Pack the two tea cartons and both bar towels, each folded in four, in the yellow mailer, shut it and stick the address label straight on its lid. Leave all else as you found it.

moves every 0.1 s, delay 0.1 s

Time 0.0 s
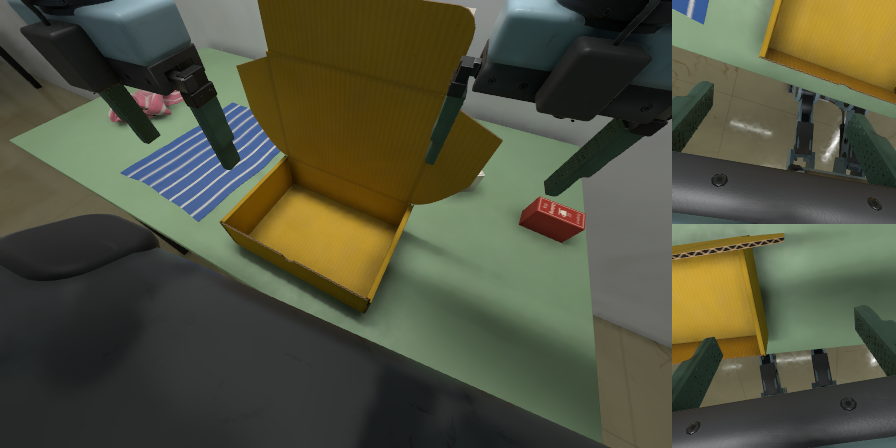C557 R544542295500600499592500462110e606500251 L460541306501600500593499462110e386487285 E522557

hold
R500498500 L500498500
R500493500e501505505 L500493500e501489495
R500486500e501506508 L500487500e502479491
R500481499e499500507 L500481500501500500500e502474490
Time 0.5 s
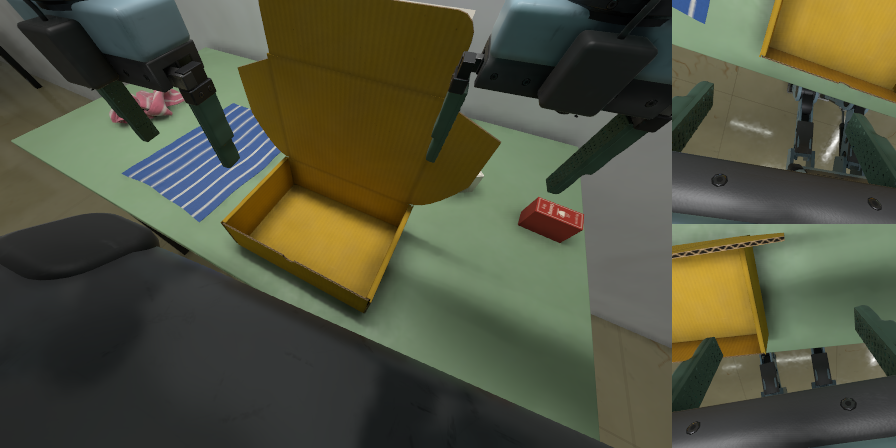C557 R544541295500600499593500462110e606502252 L460541306501600500593499462110e386487284 E522557

R500477499501500500500e498494505 L500477499e502473490
R499475500e497490503 L500475499e502473491
R500478500e496488502 L500477500e501475493
R500479500e497487501 L500479500e501476494
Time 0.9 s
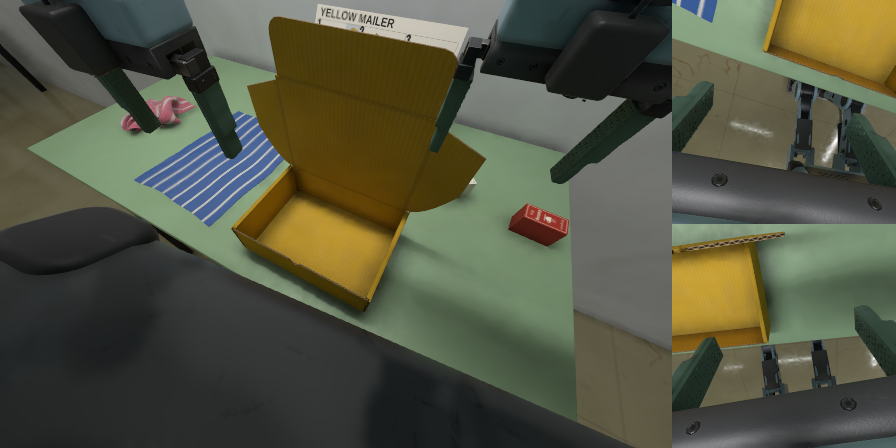C557 R545539297500600500592500462110e606508256 L461539308501600501593499462110e388483282 E522557

R500481500e497486500 L500481500e501476494
R500482499500500499500e497485499 L500482499e500477494
R500482499e497485499 L499482499501500500500e500477495
R500478500e497483498 L499479500e501474494
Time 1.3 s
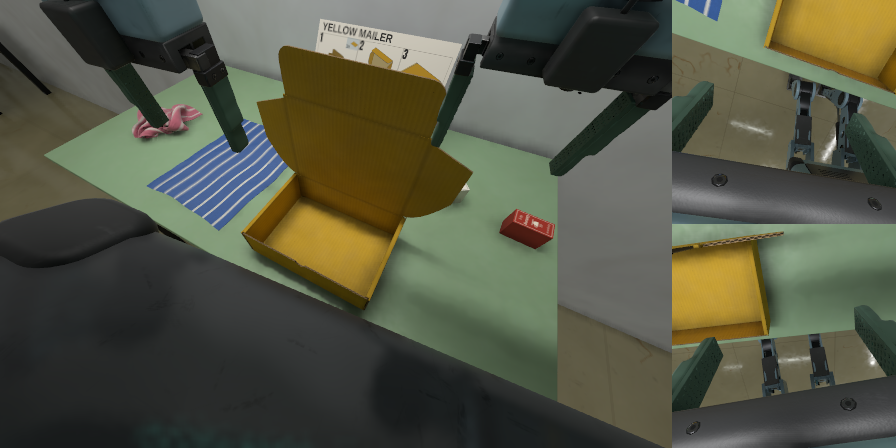C557 R546539300500600500592500462110e606511259 L462539311501600501593499462110e390482282 E522557

R500476500501500500500e497481497 L500477500e502472493
R500480499e497482496 L501480499e502473494
R500480499e496482496 L500480499500500499500e502473493
R499480500e495481495 L499480500e502473493
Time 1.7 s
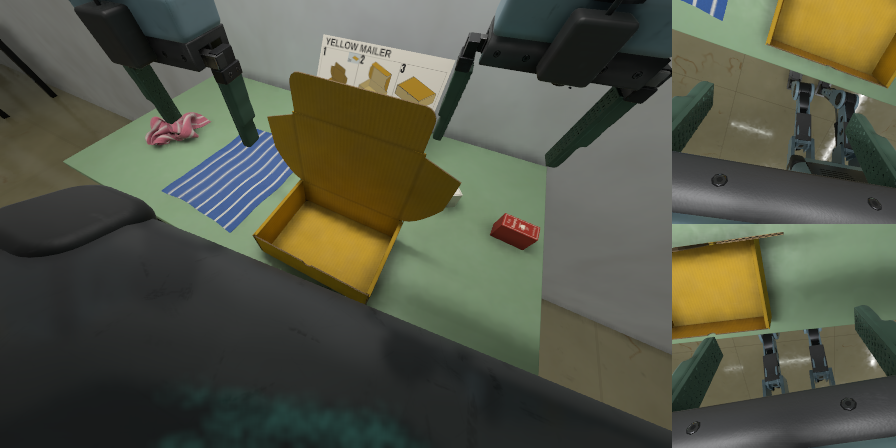C557 R548541305501600501592500462110e607515263 L464541316501600502593499462110e393482285 E522557

R499479500e494481494 L500479500e503472493
R500481500e494482493 L500480500e504472494
R501482500e493482491 L500482501e505472494
R501486501499500500500e493483490 L501486501e507473495
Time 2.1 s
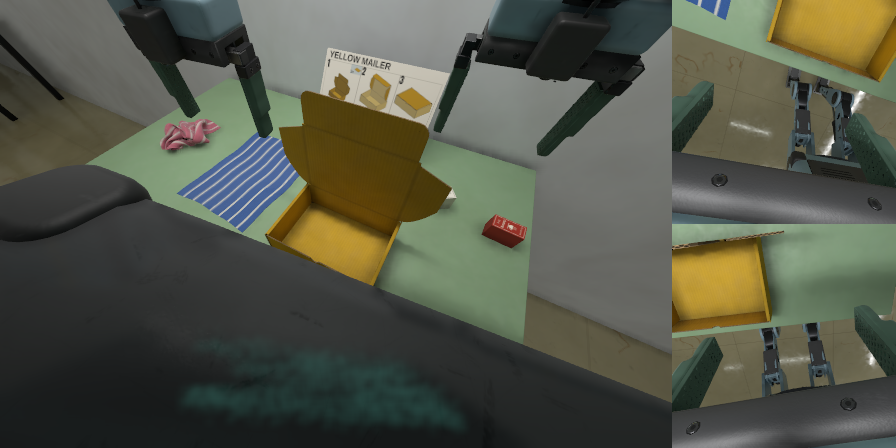C557 R551543312501600501593500462110e608518268 L467543323502600502593499462110e397482289 E522557

R501494502e493489491 L501492501499500501500e508479497
R501502503498500501500e496500497 L501499502498500501500e506490502
R501504502e499505501 L500503503
R500501501
